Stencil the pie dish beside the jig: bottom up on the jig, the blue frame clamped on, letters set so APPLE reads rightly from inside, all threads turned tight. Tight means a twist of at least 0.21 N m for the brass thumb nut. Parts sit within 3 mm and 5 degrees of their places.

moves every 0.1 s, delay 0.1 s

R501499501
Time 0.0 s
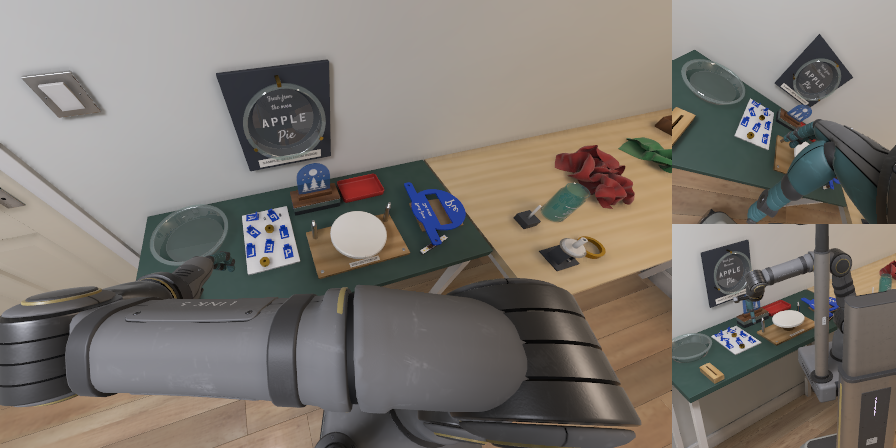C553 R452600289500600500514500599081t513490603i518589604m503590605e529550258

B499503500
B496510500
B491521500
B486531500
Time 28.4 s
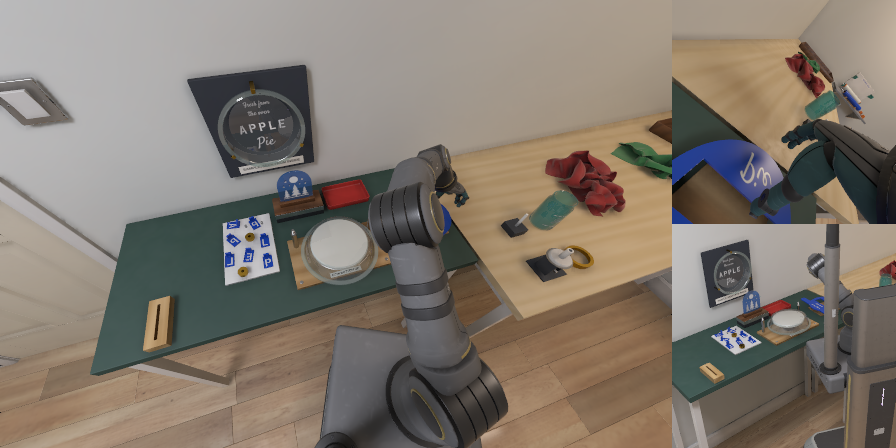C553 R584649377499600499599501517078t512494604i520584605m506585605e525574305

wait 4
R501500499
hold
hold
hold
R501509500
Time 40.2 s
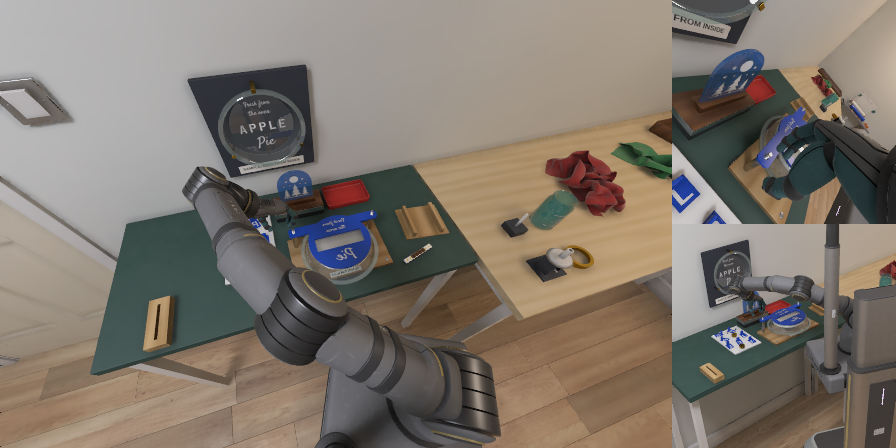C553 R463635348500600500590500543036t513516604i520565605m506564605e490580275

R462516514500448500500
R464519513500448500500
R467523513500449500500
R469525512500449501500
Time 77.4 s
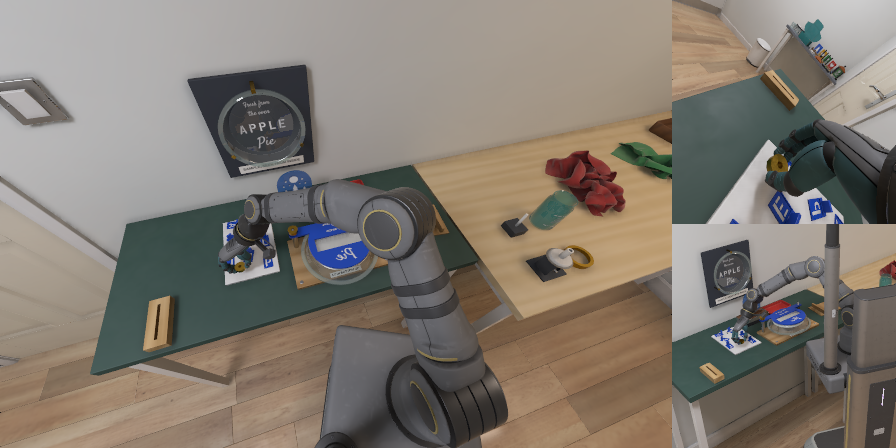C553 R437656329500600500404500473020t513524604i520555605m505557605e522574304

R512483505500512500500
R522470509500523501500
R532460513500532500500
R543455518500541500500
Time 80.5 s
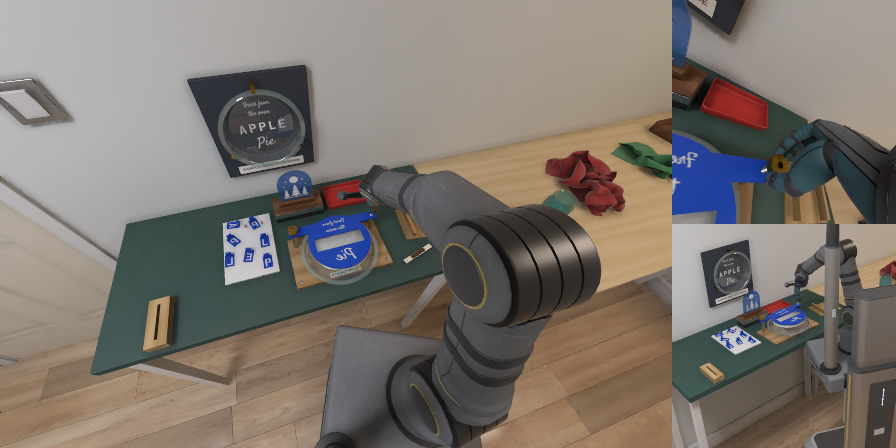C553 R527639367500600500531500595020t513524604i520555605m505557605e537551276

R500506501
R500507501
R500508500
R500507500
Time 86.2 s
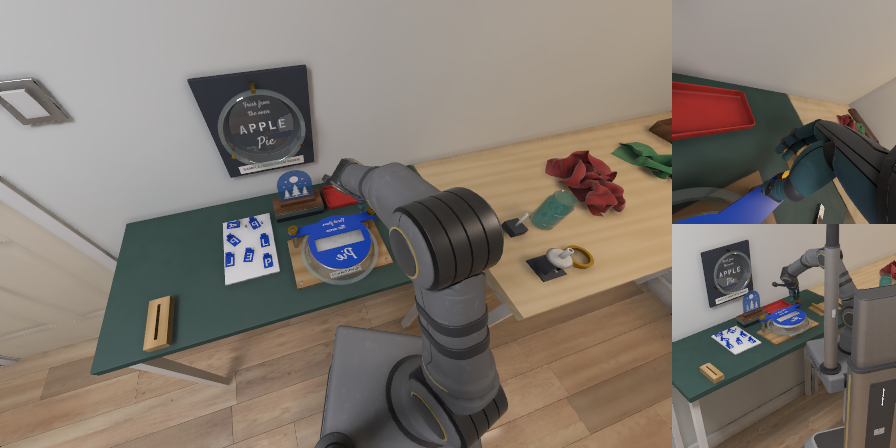C553 R523643372501600500570500572034t513515604i520562606m505562605e528557286

R521499463500493500500t498499500
R537501476499493500500t498499500m499493499
R543501491499493500500m497485498
R535501510499493500500i496490499m498485497
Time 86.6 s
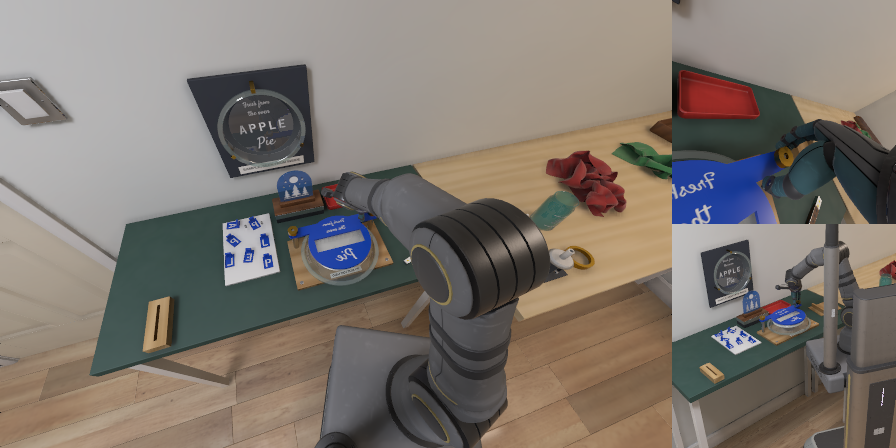C553 R525643362500600501563499578043t513517605i524571606m507572607e532553277

R518500530500493500500i498491499m499497499
R496500538500493500500i499498500m500501501
R477500534500493500500m500503501
R464500517500492500500i500501500
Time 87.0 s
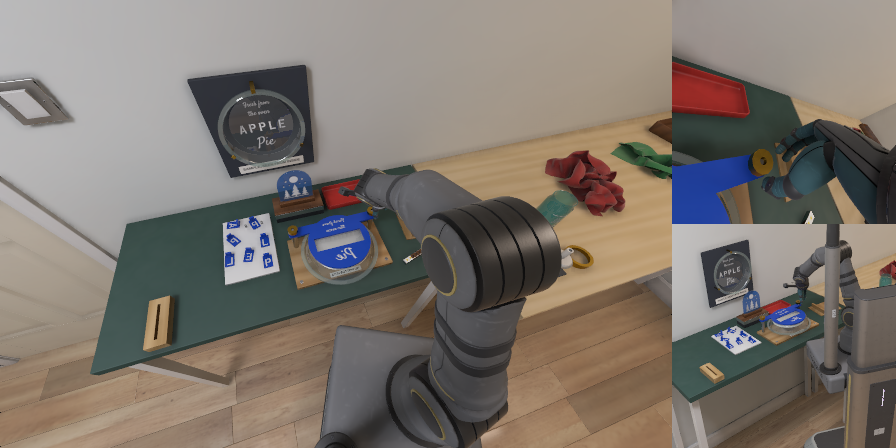C553 R533643368500600500557500582032t512516605i520561605m505560605e533554281

R459499502501492501500t509505500
R480499490t515511501
R507500481
R518499483500499500500t501502500
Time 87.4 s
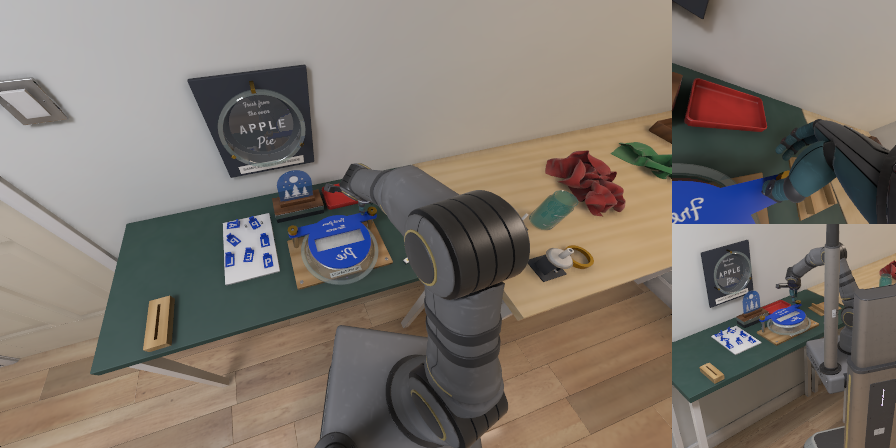C553 R523643371500600500550500586034t512515604i520562605m505562605e531555283

Rt498500500
R507500496t498499500
hold
hold
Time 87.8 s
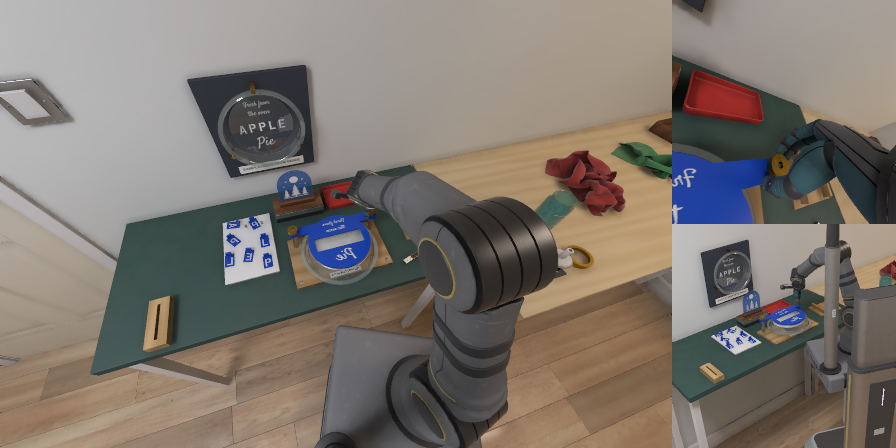C553 R527643367500600500549500587032t513517604i520562605m505562605e533553279

hold
R494500496
R489500490
R496500482
R509500478
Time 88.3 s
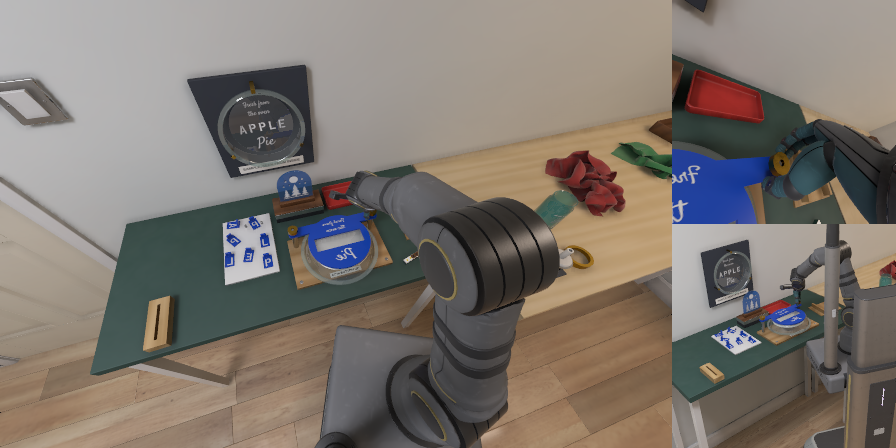C553 R526643366500600500550500587034t513517604i520562605m505564605e533553279

R523500485m500494499
R531500498i499492499m500491498
R526500517i498487499m500496499
R513500532i499491499m500499500
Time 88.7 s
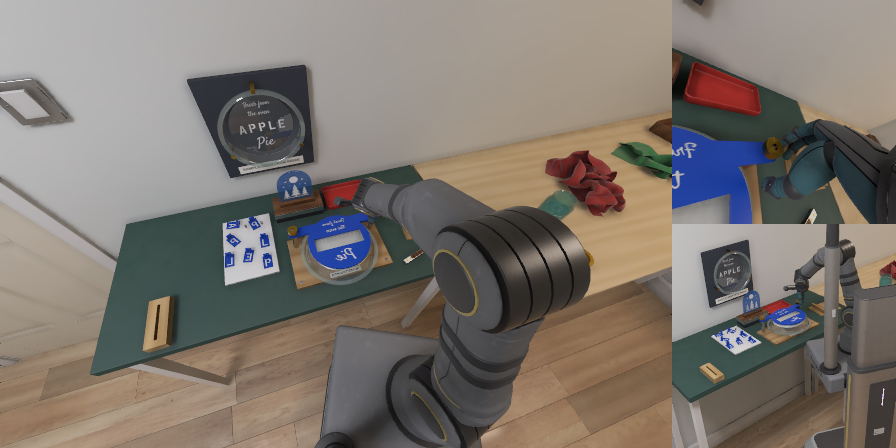C553 R530643362500600500549500587036t513516604i521567606m505562605e535551275

R492500536i500499500m500501501
R474500531
R463500515
R458500500t508504501
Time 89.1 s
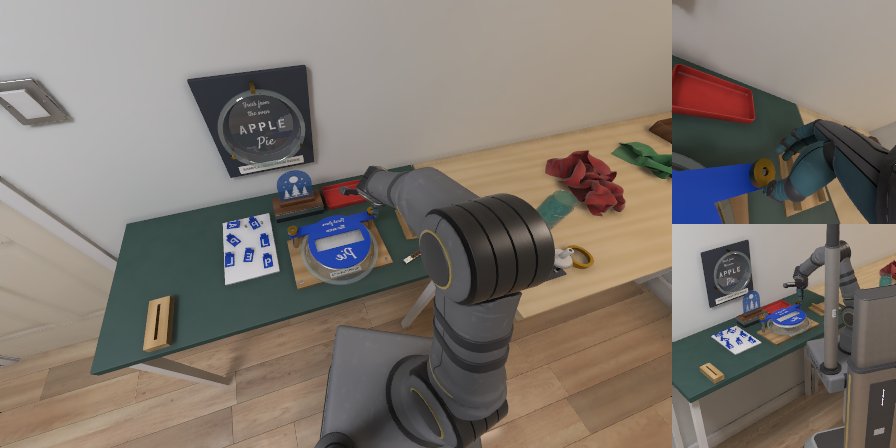C553 R531644371501600499550500587036t505513604i520561605m505562605e533554282

R467500483t515511501i500501500
R486500469
R510499464t501502500
R528499469
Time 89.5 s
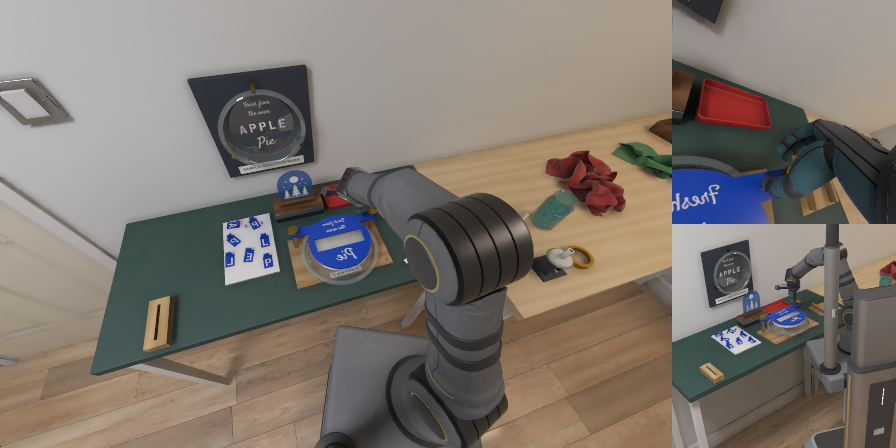C553 R521644368500600500549500587032t514517604i520562605m505562606e530554281

R541500483t498499500
R545501497m497485497
R535501514i496491500m497483497
R515500530i497490500m499496499
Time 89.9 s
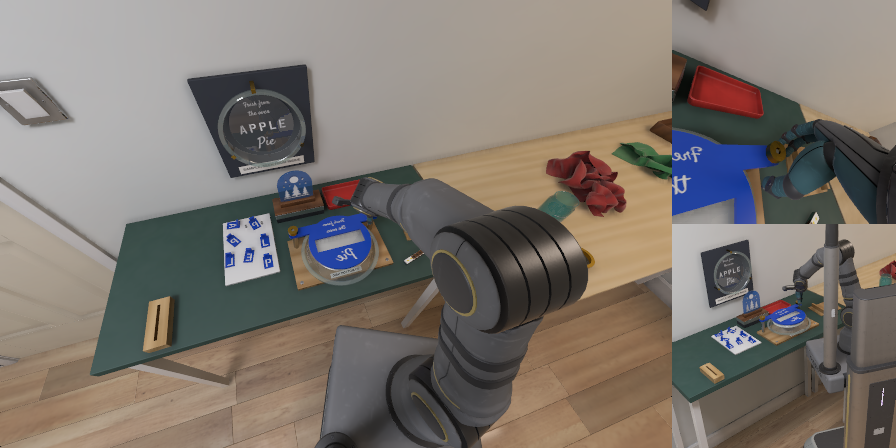C553 R530643362500600500549500587038t513517605i522569605m506565606e535551275

R492500537i499498500m500501500
R474500532
R463500515m500502501
R457499500t509504501
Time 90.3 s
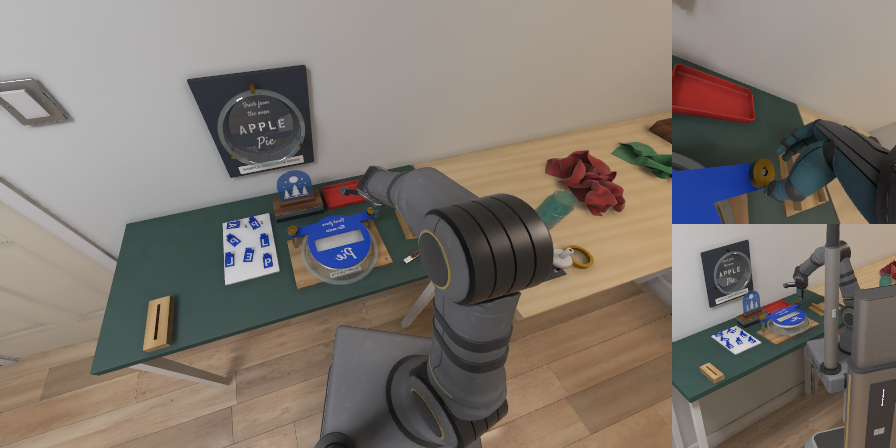C553 R531644371501600499550500587036t504513604i519561605m505561605e532554282

R466499483t516510501
R486500469t510509500
R510499463t502502500
R527499468
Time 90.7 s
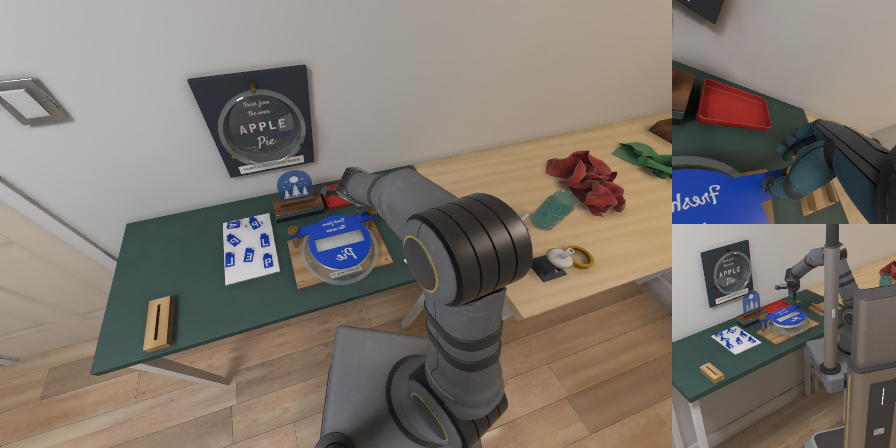C553 R521644368500600500549500587032t514517604i520562605m505562606e530554281

R540501483t498499500
R545501498m497485497
R537501514i497492499m497482496
R516500530i497490499m499494499
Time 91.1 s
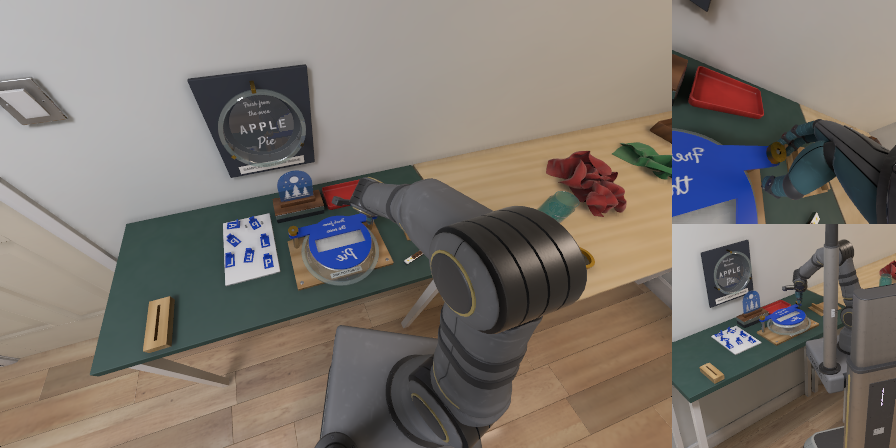C553 R529643362500600500549500587038t513517604i522569606m506565606e535551275

R492500536i499498500m500501501
R475500532
R463500515i501501500
R457500500t509504501
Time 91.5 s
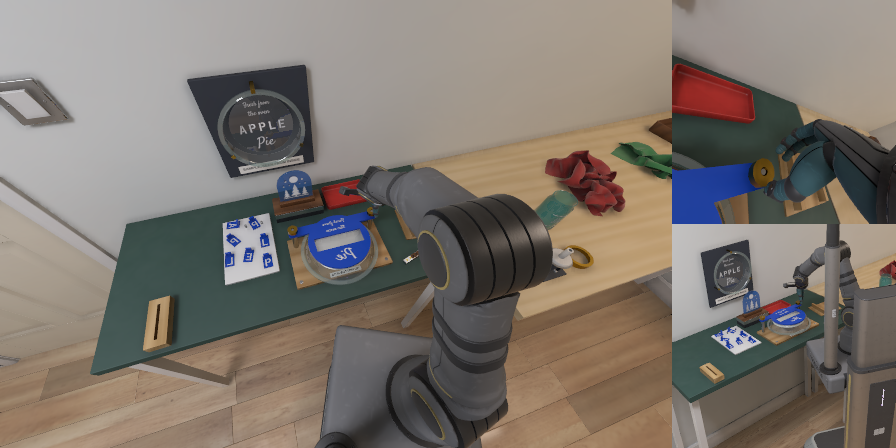C553 R531644371501600499550500587036t505513604i519561605m505561605e532554282

R466499483t516510501
R486500469t510509500
R510499464t502502500
R528499469t499499500
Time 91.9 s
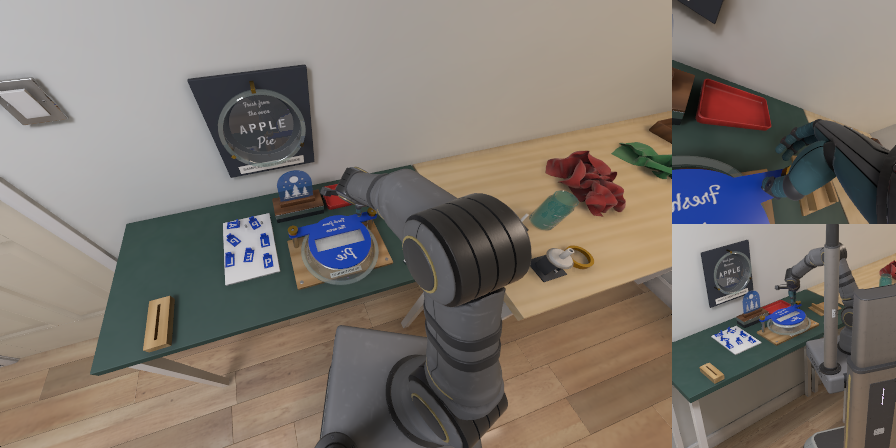C553 R521644368500600500549500587032t514517604i520562605m505562605e530554281

R541501483
R545501497m496486498
R535501514t499500500i495492500m497483497
R515500530i496490500m499495499
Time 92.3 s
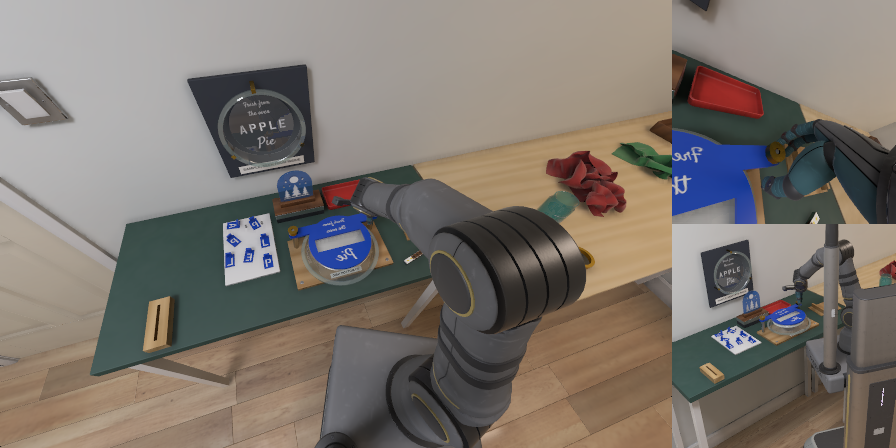C553 R530643362500600500549500587038t513516604i523569606m506565606e535551275

R492500537i499498500m500501500
R475500532
R463500515
R458499500t509504501
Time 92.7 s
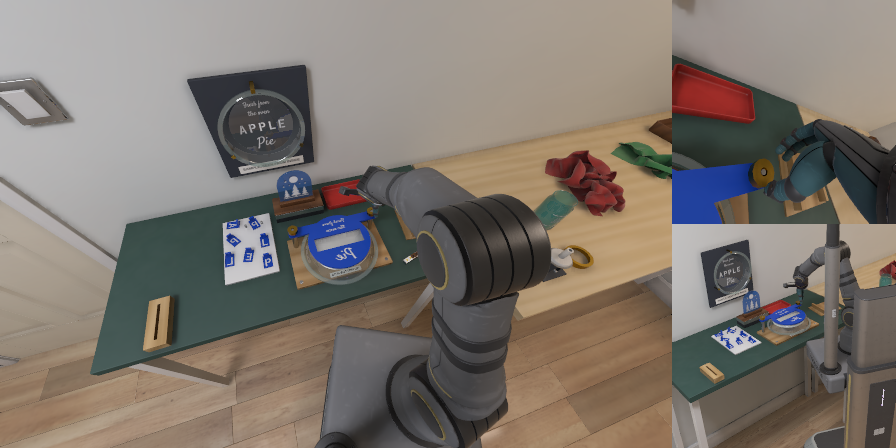C553 R531644371501600499550500587036t504512604i520561605m505561605e532554282

R466499483t516510501
R486500469t510509500
R510499463t502503500
R528499468t499500500
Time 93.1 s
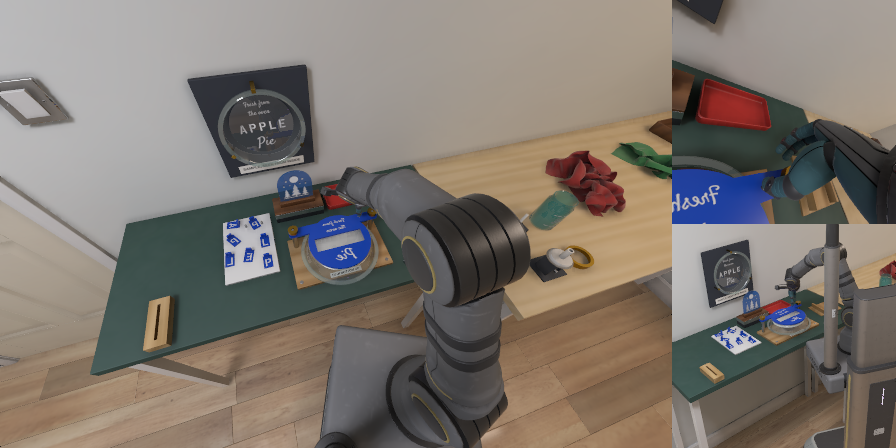C553 R521644368500600500549500587032t514517604i520562605m505562605e530554281

R541501483t498499500
R543501497m496485498
R525501507t499499500m496481497
R495499517i497490499m499493499
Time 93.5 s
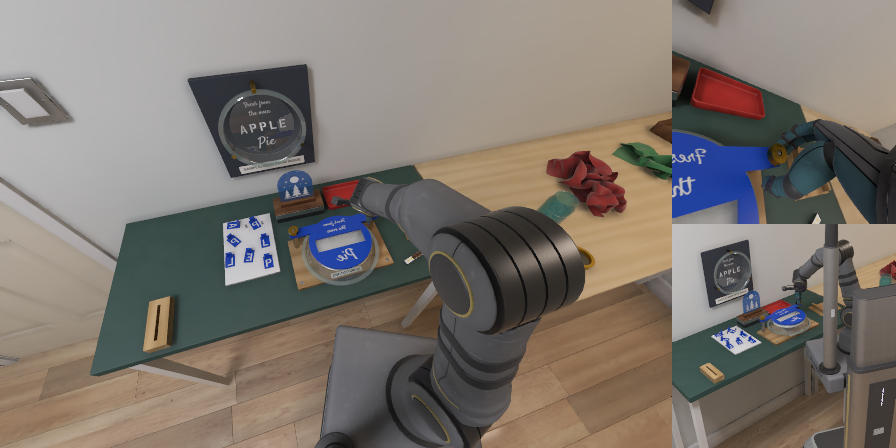C553 R529643362500600500548500587038t513517604i523570606m506566606e535551275

R483500517i499497500m500500501
R486500511i500499500m500503501
Ri500501500
Rt500502500i500497500m500497500
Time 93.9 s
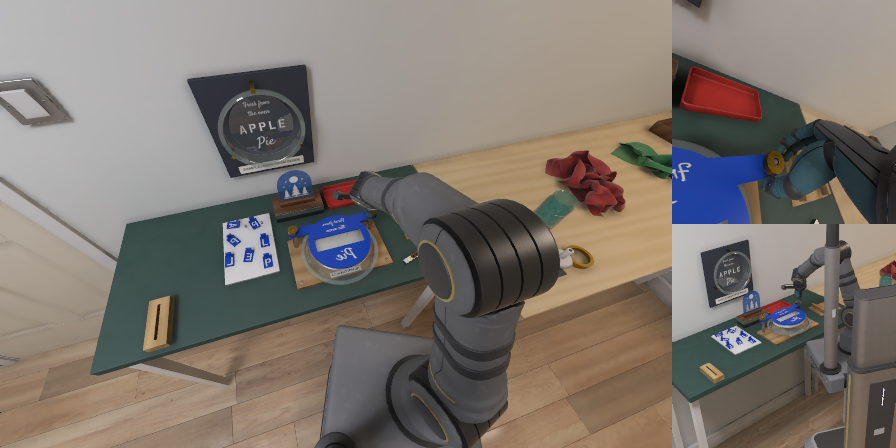C553 R528643366500600500549500587032t513517605i520561605m505561605e532553279

Rt500508500i500495500m500495500
R501499501t500510500m500495500
Rt500505500i500499500m500500499
Rt500500499i500499500m500499500
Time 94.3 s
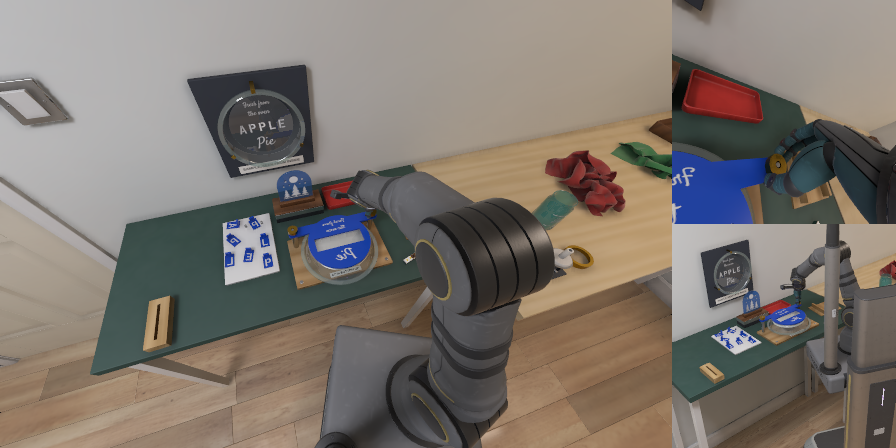C553 R527643367500600500549500587024t513522605i520558606m505558606e532553279

Rt501510497i499493498m500494498
Rt502521493i499488497m500488496
Rt503528489i498485495m499485494
hold
Rt503528488i498486495
R501500500
hold
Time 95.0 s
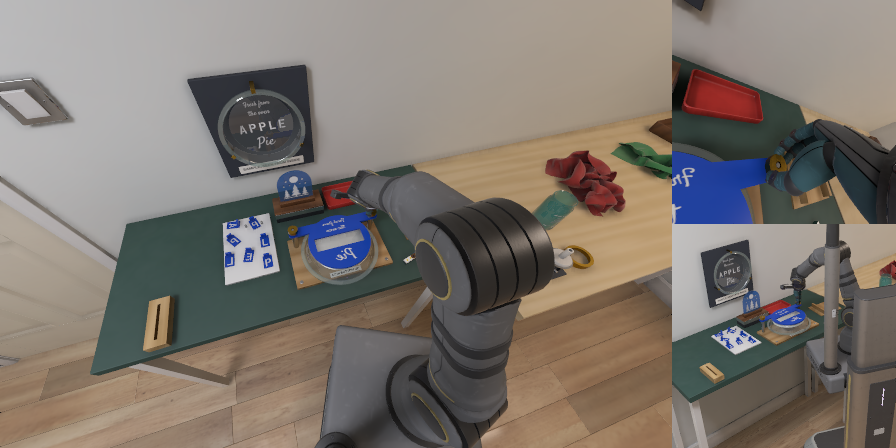C553 R527643367500600500549500587019t513525604i520556605m504556605e532553279

hold
R501500500500507500500
R501500500500513500500
R501500500500518500500
R502500500500519500500
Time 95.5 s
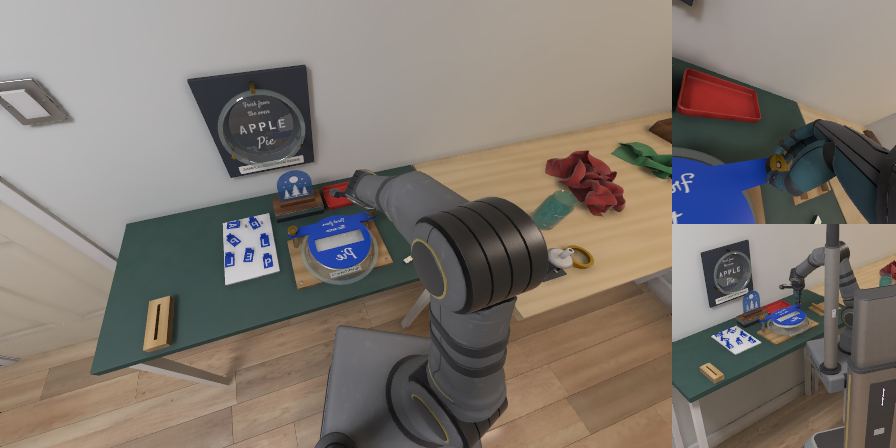C553 R527643367500600500556500583019t512525604i521556605m504556605e531553280

R502500500500519500500
R503500499500519500500
R502500499500519500500
R502500500500519500500t508527489
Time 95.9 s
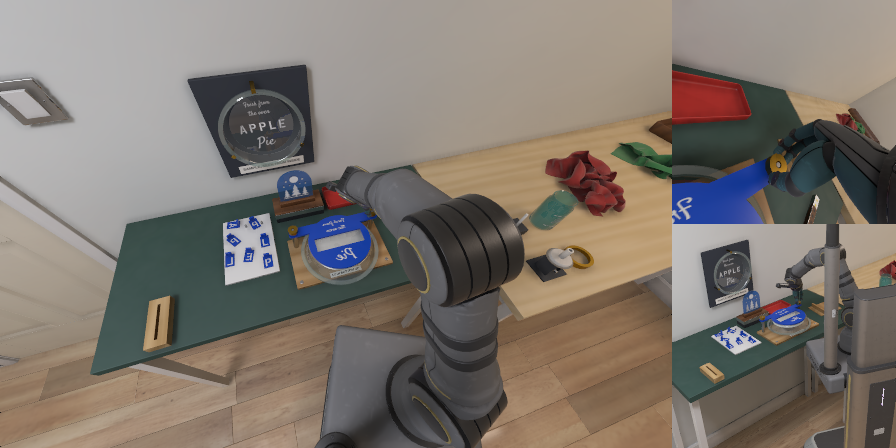C553 R527643367500600500571500570018t509525604i521556605m504556605e529555282

R502499500500519500500e488507508
R502499500500519500500
R502500500500519500500
R502500500500519500500t511527488i497486495
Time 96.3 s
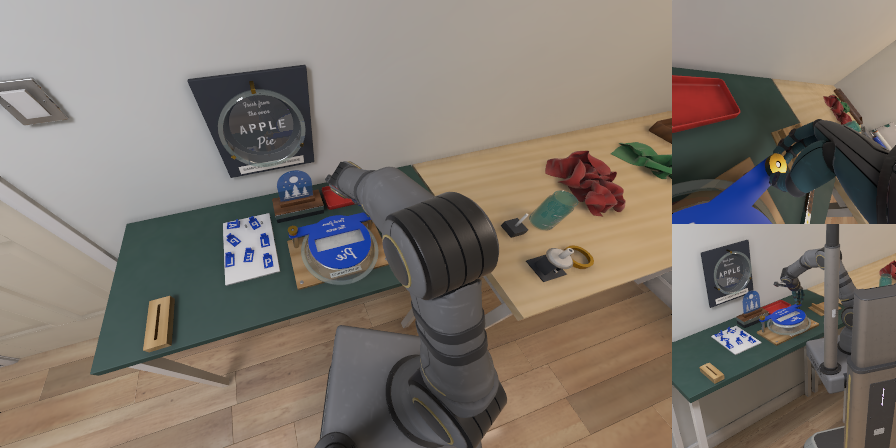C553 R527643367500600500584500555018t508525604i521555605m504556605e525557284

R502499499500516500500
R502499499500512500500
R502499499500509500500
R501499500500498500500
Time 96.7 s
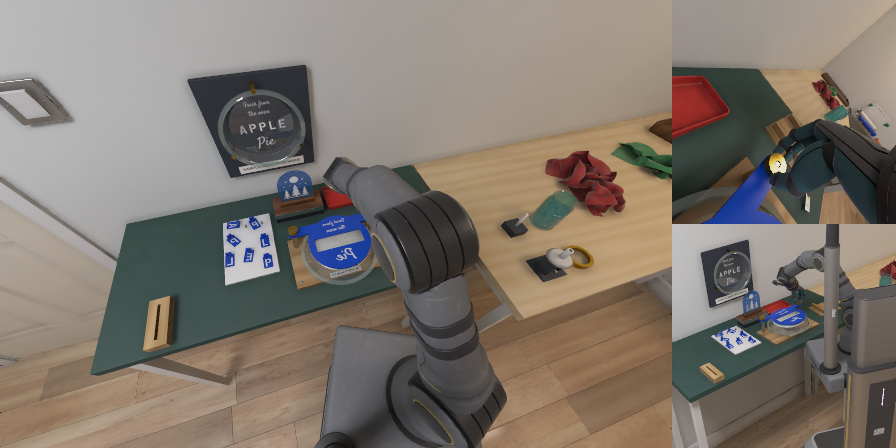C553 R527643367500600500591499541017t508526603i521555605m505556605e523559287

Rt513527488i496485495
hold
hold
hold
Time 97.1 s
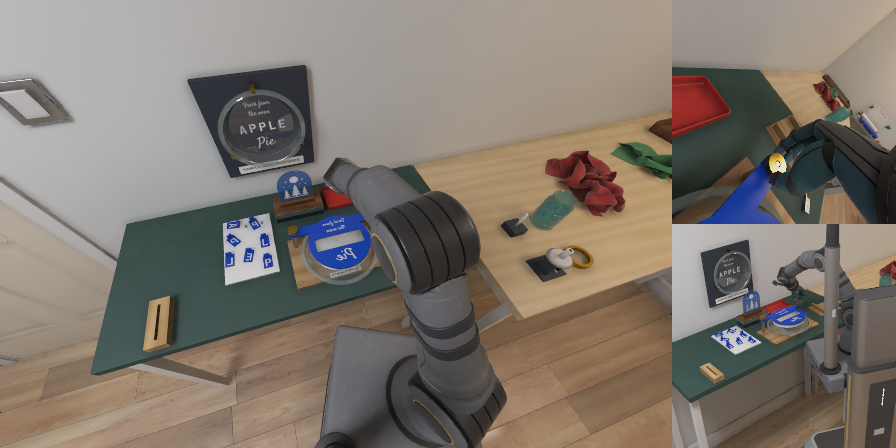C553 R527643367501600500590499544018t509525604i520556605m504555605e523559286

R501500500500503500500t514527488
R501500500500506500500
R501500500500509500500
R501500500500510501500
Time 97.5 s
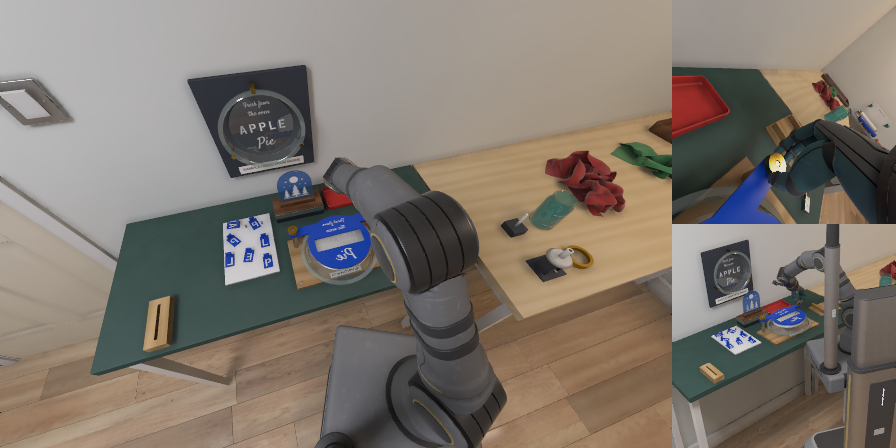C553 R527643367501600500591499541018t510525604i520556605m504555605e523559287

hold
hold
hold
hold
